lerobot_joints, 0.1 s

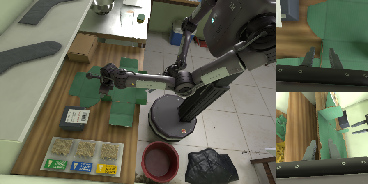R joints 9 21 -87 79 41 -3 -43, 373 78 18, 75 57 -33, 42 -3 91, 30. L joints 38 4 -11 52 -29 -72 33, 672 175 100, 25 -1 -97, -6 -100 0, 36. Torso joints 878. Base. Camera 527 607 824, -8 -53 -85, -100 -1 10
{"right_j1.pos": 9.4, "right_j2.pos": 21.5, "right_j3.pos": -87.4, "right_j4.pos": 78.7, "right_j5.pos": 40.9, "right_j6.pos": -3.4, "right_j7.pos": -43.2, "right_grip.pos": 27, "left_j1.pos": 38.2, "left_j2.pos": 4.4, "left_j3.pos": -10.7, "left_j4.pos": 51.9, "left_j5.pos": -29.4, "left_j6.pos": -71.9, "left_j7.pos": 33.3, "left_grip.pos": 33, "t1.pos": 877.9, "forward.pos": 0.0, "left.pos": 0.0, "turn_left.pos": 0.0}

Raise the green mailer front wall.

{"right_j1.pos": 9.7, "right_j2.pos": 20.3, "right_j3.pos": -87.2, "right_j4.pos": 77.2, "right_j5.pos": 40.5, "right_j6.pos": -3.1, "right_j7.pos": -42.8, "right_grip.pos": 27, "left_j1.pos": 38.8, "left_j2.pos": 4.4, "left_j3.pos": -11.5, "left_j4.pos": 50.1, "left_j5.pos": -28.6, "left_j6.pos": -70.5, "left_j7.pos": 33.0, "left_grip.pos": 33, "t1.pos": 877.8, "forward.pos": -0.1, "left.pos": -0.1, "turn_left.pos": 0.0}
